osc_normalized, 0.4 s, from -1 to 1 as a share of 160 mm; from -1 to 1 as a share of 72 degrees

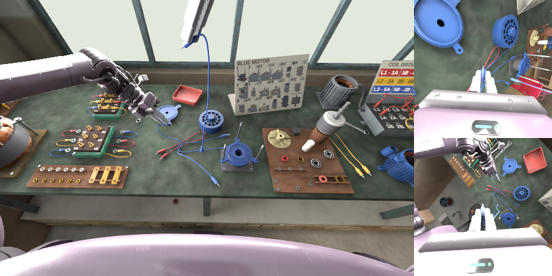R 466 45 441, -9 39 -92, 80 -52 -30, 9. L 549 181 90, -7 -59 -81, -28 -76 58, 9. Base. Head 2 55. Camera 128 4 589, 57 2 -82, 4 -100 0

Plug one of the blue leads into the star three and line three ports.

[0.000, 0.000, 0.000, 0.000, 0.000, 0.000, 1.00, 0.000, 0.000, 0.000, 0.000, 0.000, 0.000, 1.00, 0.000, 0.000, 0.000, 0.000, 0.000]
